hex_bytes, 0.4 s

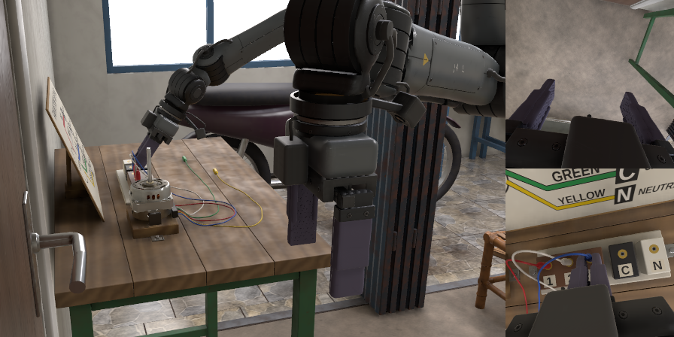R -262 421 1299, -54 82 -18, -31 0 95, 8. L 68 249 489, 0 100 0, -29 0 96, 94. Base. Camera 489, 0 32 95, 100 -1 0

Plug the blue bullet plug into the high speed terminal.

76F7F887E800800800FFD800800800800800800000800800800
